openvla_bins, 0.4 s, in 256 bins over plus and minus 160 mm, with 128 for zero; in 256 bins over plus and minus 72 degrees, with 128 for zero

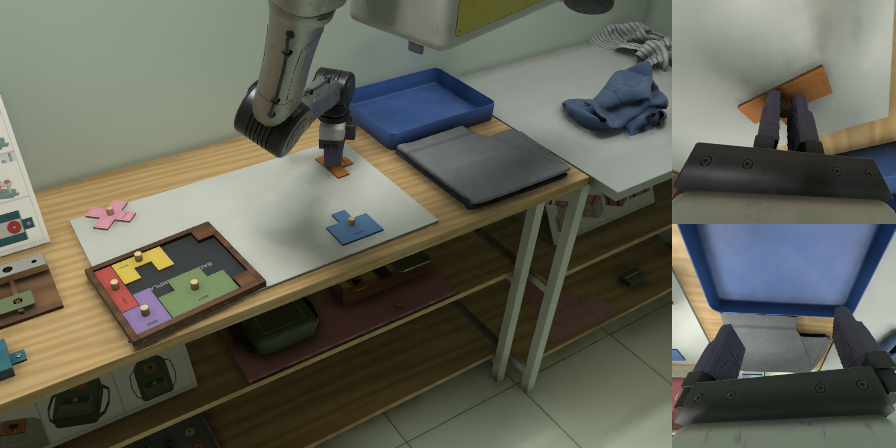R 221 -428 1590, -1 80 60, 71 -42 56, 94. L -6 -147 1514, -1 80 60, 11 -60 79, 12. Base. Camera 826, 1 -80 -60

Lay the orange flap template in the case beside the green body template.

128 128 128 128 128 128 255 128 123 124 128 128 128 1 128 128 128
